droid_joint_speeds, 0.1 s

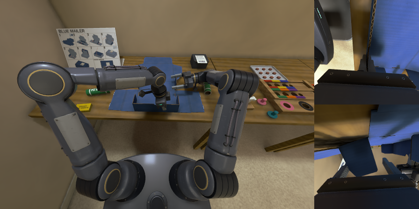R joints 0 50 -20 69 69 90 56, 587 -108 71, 2 97 -24, -100 2 -1, 96. L joints -9 35 38 98 -30 62 147, 394 -42 48, -1 -21 -98, 100 -3 0, 2. Torso joints 296. Base. Head 0 53. Camera 47 0 542, 60 0 -80, 0 -100 0

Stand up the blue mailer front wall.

[-0.10, -0.46, -0.02, 0.68, -0.10, -0.11, -0.20, 0.14, 0.00, 0.00, 0.00, -0.01, 0.00, 0.00, 0.00, 1.00, 0.000, 0.000, 0.000, 0.00, 0.00, 0.00]
